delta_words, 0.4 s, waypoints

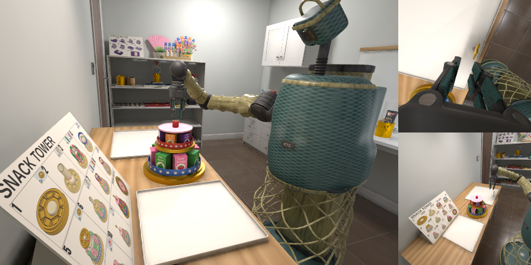R -104 238 1120, 0 100 -1, 94 1 35, 28. Camera 400, 1 29 96, 100 -5 0

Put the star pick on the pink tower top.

R left 1 down 18 away 19 tipaway 1 cw 1
